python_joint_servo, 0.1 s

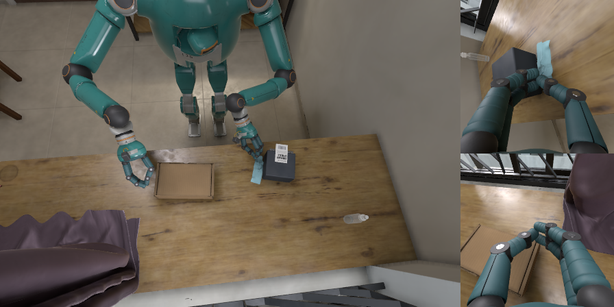R joints 56 53 -28 103 35 -58 125, 671 -210 547, 80 22 -55, 26 -97 -1, 0, tips 0 -6 145, 12 3 146, -12 3 146. L joints 50 34 -37 111 -1 -102 99, 565 206 443, 66 34 -67, -34 -66 -67, 0, tips 0 7 144, 12 -5 145, -12 -4 145. Torso joints 438. Base. Camera 866 31 1354, -32 7 -94, 9 99 5
right.servo_j([0.980, 0.919, -0.484, 1.800, 0.619, -1.015, 2.176])
right.gripper.move(0.000)
right.move_thumb(0.000, -0.006, 0.145)
right.move_index(0.012, 0.003, 0.146)
right.move_middle(-0.012, 0.003, 0.146)
left.servo_j([0.880, 0.585, -0.648, 1.937, -0.020, -1.774, 1.726])
left.gripper.move(0.000)
left.move_thumb(0.000, 0.007, 0.144)
left.move_index(0.012, -0.005, 0.145)
left.move_middle(-0.012, -0.004, 0.145)
torso.move(0.438)
base.move(0.000, 0.000, 0.000)

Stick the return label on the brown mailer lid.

right.move_thumb(0.000, -0.005, 0.144)
right.move_index(0.012, 0.002, 0.145)
right.move_middle(-0.012, 0.002, 0.145)
left.servo_j([0.822, 0.690, -0.659, 2.096, 0.014, -1.747, 1.647])
left.gripper.move(0.027)
left.move_thumb(0.000, 0.023, 0.145)
left.move_index(0.012, -0.021, 0.147)
left.move_middle(-0.012, -0.022, 0.146)
